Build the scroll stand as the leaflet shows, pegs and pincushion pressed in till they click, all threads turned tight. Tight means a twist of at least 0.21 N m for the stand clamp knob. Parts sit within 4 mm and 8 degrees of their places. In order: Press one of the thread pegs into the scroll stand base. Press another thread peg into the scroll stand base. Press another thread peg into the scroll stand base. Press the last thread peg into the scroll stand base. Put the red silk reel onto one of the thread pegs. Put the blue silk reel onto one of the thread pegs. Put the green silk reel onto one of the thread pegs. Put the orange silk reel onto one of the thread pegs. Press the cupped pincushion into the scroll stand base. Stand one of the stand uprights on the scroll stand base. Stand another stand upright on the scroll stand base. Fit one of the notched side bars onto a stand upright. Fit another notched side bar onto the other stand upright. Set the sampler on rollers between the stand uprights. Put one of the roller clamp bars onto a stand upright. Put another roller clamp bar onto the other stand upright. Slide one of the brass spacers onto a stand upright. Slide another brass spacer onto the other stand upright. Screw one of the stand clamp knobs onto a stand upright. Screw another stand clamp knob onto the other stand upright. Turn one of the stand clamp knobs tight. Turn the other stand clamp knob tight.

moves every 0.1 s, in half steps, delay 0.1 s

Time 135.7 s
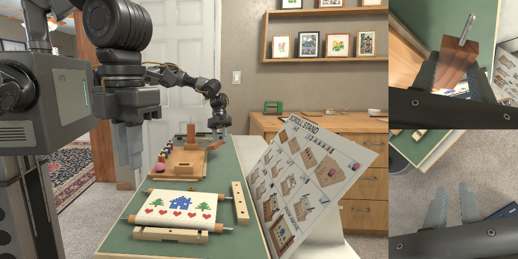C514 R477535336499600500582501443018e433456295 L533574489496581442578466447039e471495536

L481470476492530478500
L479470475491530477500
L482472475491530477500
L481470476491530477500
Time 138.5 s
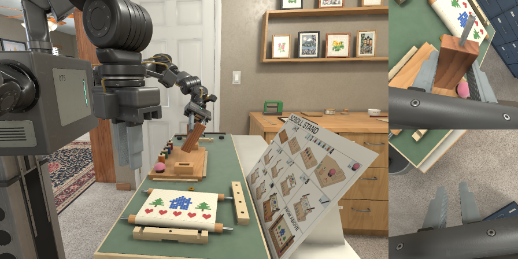C514 R477535336499600500582500443018e433456295 L506552453493558419415453474039e462483548

L481498476490522471500
L481498476492522470500
L481498476492520470500e501518506
L481498476492520470500
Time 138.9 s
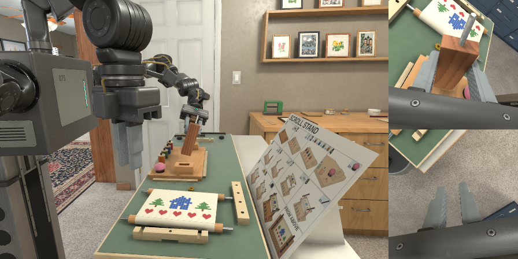C514 R477534336499600500582500443018e433456295 L502551448492554416404472491039e463484547

L482500477492520470500
L484508479492518472500
L486514483492514478500
L492512491495508488500
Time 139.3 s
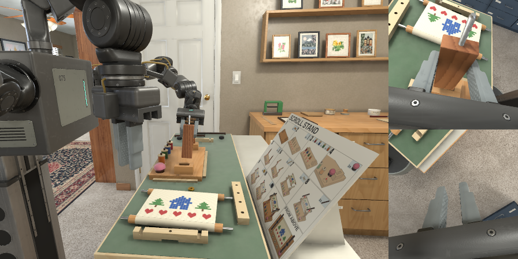C514 R477534336499600500582500443018e433456295 L498552443492551414400493505039e464487547

L497504497
hold
hold
hold
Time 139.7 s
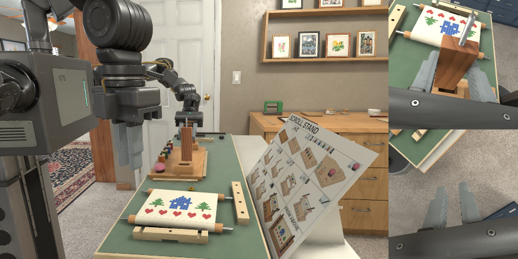C514 R477535336499600500582500443018e433456295 L497553442492549413400499509039e464489547

hold
hold
L500500500501500498500
hold
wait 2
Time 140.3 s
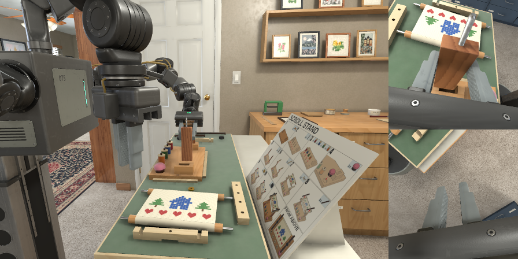C514 R477535336499600500582500443018e433456295 L497553442492550414400499509039e464489547

hold
L497500500
L494502501
L493504502
L490504502
L490504502
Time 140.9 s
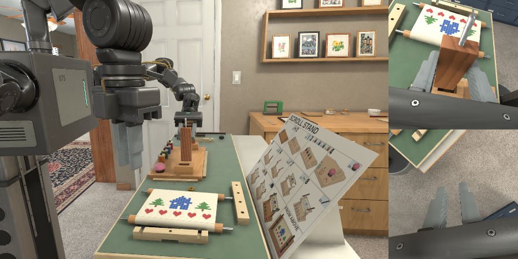C514 R477535336499600500582500443018e433456295 L496554442492550414400499509039e464489547

L490504502
L492506501
L493506502
L496510502
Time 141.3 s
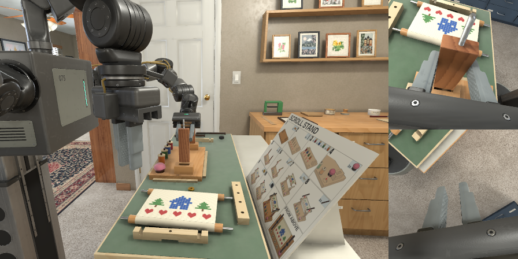C514 R477535336499600500582500443018e433456295 L494555442492550414400499509039e464489548

L499514502
L500516500
L500514500
hold
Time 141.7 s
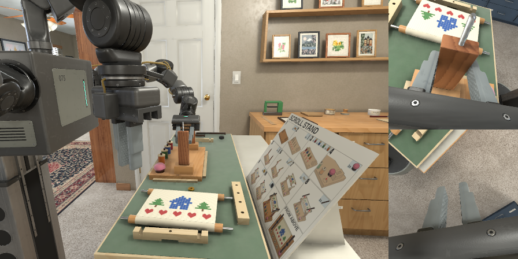C514 R477535336499600500582500443018e433456295 L494558443492550414400499509039e464491548

L500504500
hold
hold
hold
L500508500
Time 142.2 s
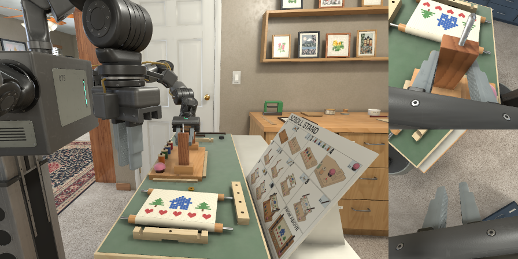C514 R477535336499600500582500443018e433456295 L494559443492550414400499509039e464492548

L500518500
L499528502
L499530502e502534501
L500524500
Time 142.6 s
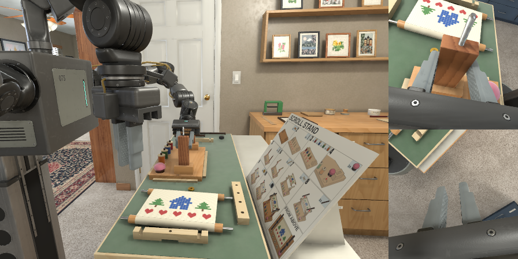C514 R477535336499600500582500443018e433456295 L494563443492550414400499509039e465494547

L500512500
L500504500
hold
hold
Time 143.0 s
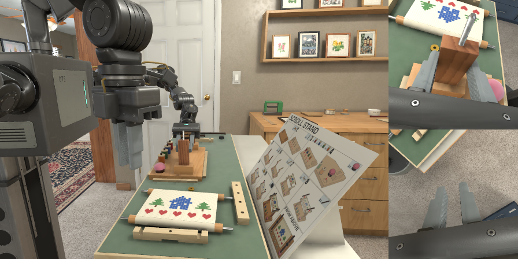C514 R477534336499600500582500443018e433456295 L494566443492550414400499509039e465498548

hold
L499500502500500500511
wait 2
L500500500
hold
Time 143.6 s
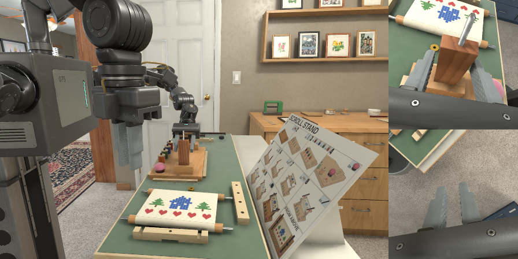C514 R477535336499600500582500443018e433456295 L494566443492550414400499509050e465498548

hold
L500486500
L500470500
L500444500
L499428504
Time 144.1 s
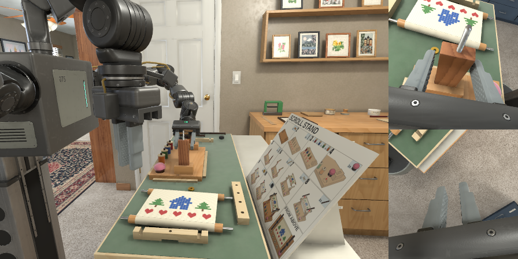C514 R477535336499600500582501443018e433456295 L494562443492550414400499509050e464496548

L502432523505496507500
L505448544513490516485
L509468565519484521500
L511480577523482522500
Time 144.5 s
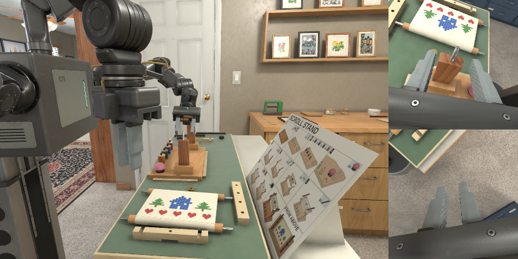C514 R477535336499600500582501443018e433456295 L495549449492554416400492504040e460487552

L509488583525482523500e471452520
L512488583525480523500e473450514
L512488583525478523500
L512488583525478523500e474472515
